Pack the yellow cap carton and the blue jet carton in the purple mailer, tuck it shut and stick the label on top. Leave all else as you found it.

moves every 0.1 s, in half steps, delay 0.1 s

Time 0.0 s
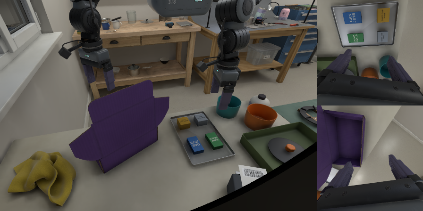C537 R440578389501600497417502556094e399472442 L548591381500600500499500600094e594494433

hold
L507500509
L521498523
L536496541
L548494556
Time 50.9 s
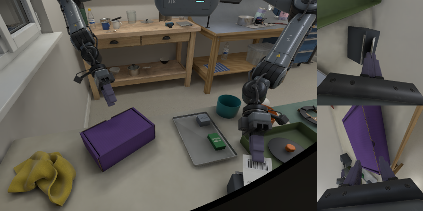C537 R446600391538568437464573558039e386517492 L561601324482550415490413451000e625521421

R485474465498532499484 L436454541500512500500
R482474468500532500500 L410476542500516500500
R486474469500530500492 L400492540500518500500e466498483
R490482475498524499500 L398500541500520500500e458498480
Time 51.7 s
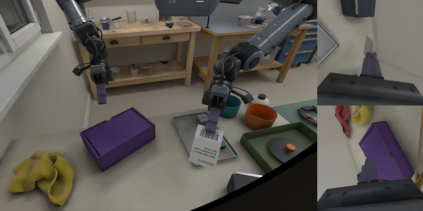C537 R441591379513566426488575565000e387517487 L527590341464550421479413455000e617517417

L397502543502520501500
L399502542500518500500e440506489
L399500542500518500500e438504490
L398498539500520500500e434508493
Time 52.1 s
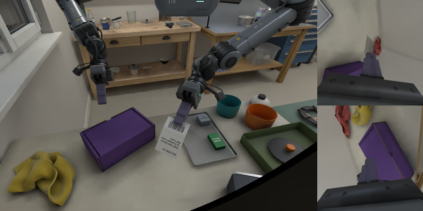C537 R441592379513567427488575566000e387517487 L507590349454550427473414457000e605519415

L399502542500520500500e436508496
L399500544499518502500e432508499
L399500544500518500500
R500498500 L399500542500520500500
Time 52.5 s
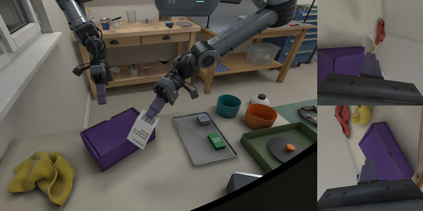C537 R441592379513567427488574566000e387517487 L482590359443550435467413462000e591521414

L405500540500518500500
L424500534500514500500
L444500524500510500500e457500508
L472500511500506500500
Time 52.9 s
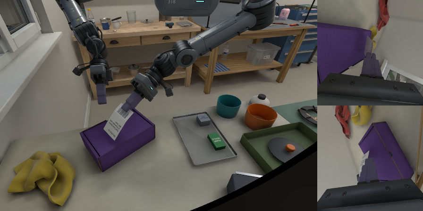C537 R441591379513567427488574566000e387517487 L461590368435550443462413467000e577523415

L492500505
hold
hold
R504512489 L501520498
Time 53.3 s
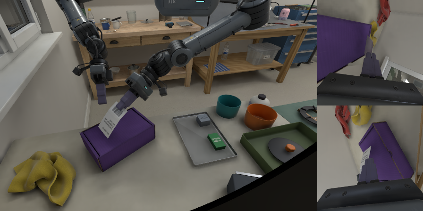C537 R441591379513567427488575566000e387517487 L458590369433550445461413468000e574523416

R511526476 L504538501500498500500
R517536464 L510544508
R518542456 L512540509
R517542453 L514540509
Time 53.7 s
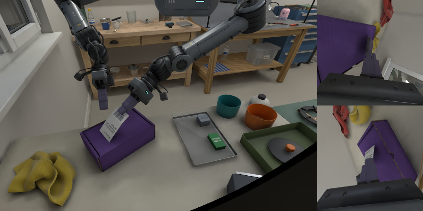C537 R443596375513567427488574566000e390521482 L458597370434550444462413468000e573527417

R514538456 L513536511
R511532457 L509532510
R509528458 L507526505e496508505
R506524466 L503516503
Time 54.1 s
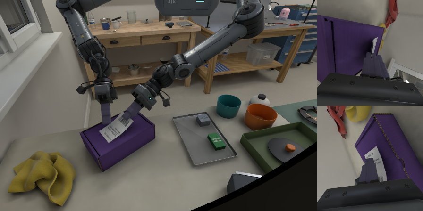C537 R446604366513567427488574566000e396527473 L461604372434550444462414468000e574531419

R504524476
R502522488
R501516498 L500498500500500500514
R499510502
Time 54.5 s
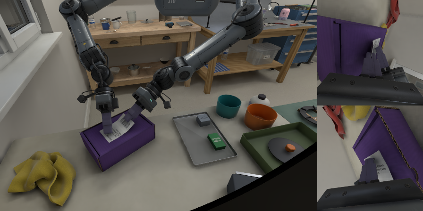C537 R447610359513567427488575566000e400531468 L462607372434550444462413468000e573532419

hold
hold
hold
hold
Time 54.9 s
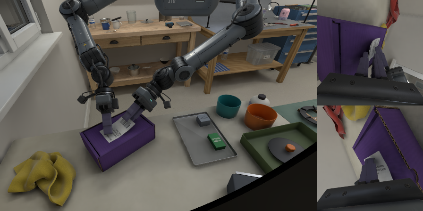C537 R447610359514566426489575565000e400531468 L461607372434550444462413468014e573532419

L515498512
L531492526500500500516
L543482535
L548468539500500500540
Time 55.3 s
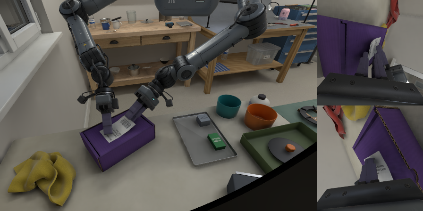C537 R447610359514566426489575565000e400531468 L463606374434550444462413468014e577531418

R501498504 L551450542500500500540
R505490508 L549438541500500500540e564452483
R526490522 L539444533500500500540
R543494535 L528460523500500500537
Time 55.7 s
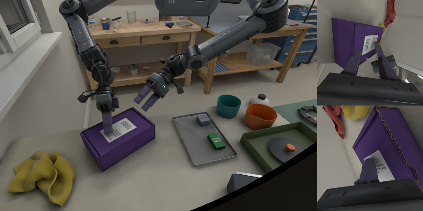C537 R448610359513567427488575566000e399531468 L474598383434550444462413468050e590524414

R535510532 L514478514
R514520514
R502514501
R499508502
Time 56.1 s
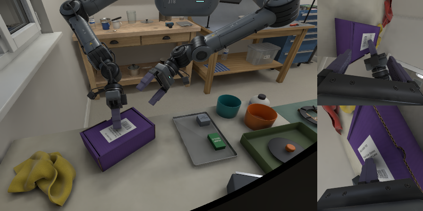C537 R454610365513566426489575565000e399532470 L479590388434550444462413468094e595520414

R501498503
R506490507
R526490522e496492499
R542494537
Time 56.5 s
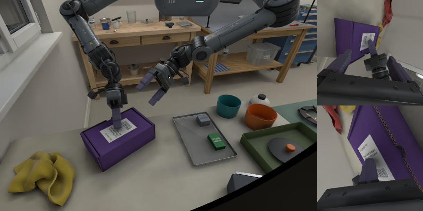C537 R455609366513567427488575566000e399532470 L479590387434550444462413468094e595520414

R536508530
R517520513
R504514501
hold
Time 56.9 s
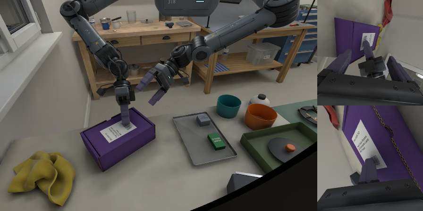C537 R462610371513566426489575565000e399532470 L479590387434550444462413468094e595520414

hold
hold
R497484509502500501510
R490456516502500501532
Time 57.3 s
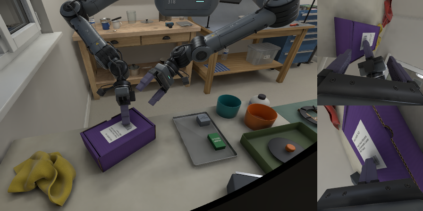C537 R462610371513566426489575565000e399533470 L479590387434550444462413468094e595520414

R473428520
R456418527500500500540
R445418535500498500540
R440426536502498501540
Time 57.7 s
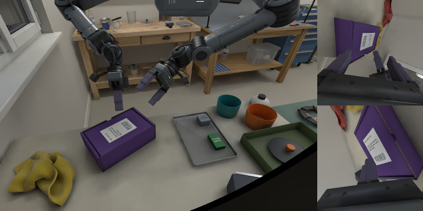C537 R455595377513566426488575565000e393525477 L479590387434550444462413468094e595520414

R449440528502500501540
R463458519500500500540
R481480510500500500540
R495492502500500500540
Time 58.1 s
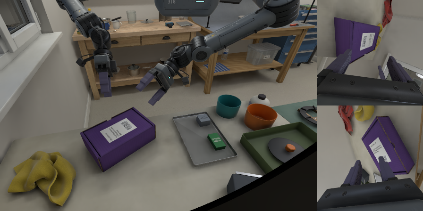C537 R445583382513567427488574566052e387515488 L479590387434550444462413468094e595520414

R503498499500500500535
hold
hold
hold
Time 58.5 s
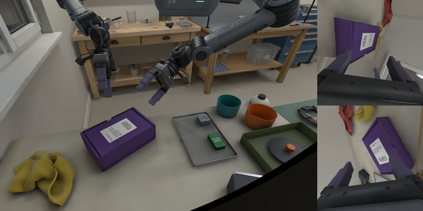C537 R445583382513567427488574566094e386515489 L479590387434550444462413468094e595520414

hold
hold
hold
hold
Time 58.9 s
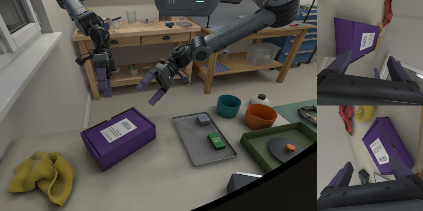C537 R445583382513567427488574566094e386515489 L479590387434550444462413468094e595520414

hold
hold
hold
hold
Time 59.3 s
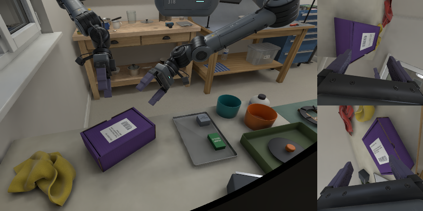C537 R445583382513567427488574566094e386515489 L479590387434550444462413468094e595520414

done
